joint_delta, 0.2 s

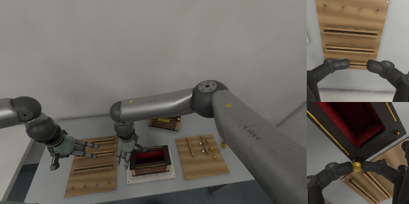R joints 81 -15 -113 76 -67 -3 23, 408 147 134, 0 0 -100, -93 36 0, 12, tips 0 -17 128, 23 78 145, 0 13 130, -23 80 145. L joints 100 81 -123 129 -70 -14 58, 335 384 202, 0 0 -100, -22 98 0, 25, tips 0 23 129, 23 -102 129, 0 -20 130, -23 -102 129. Torso joints 926. Base. Camera 133 12 825, 66 6 -75, 9 -100 0

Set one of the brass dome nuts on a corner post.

R494499496495504497498488t500506497i500500500m500489494r500501500 L500500500500500500500501t500500500i500500500m500499500r500500500 B500500500
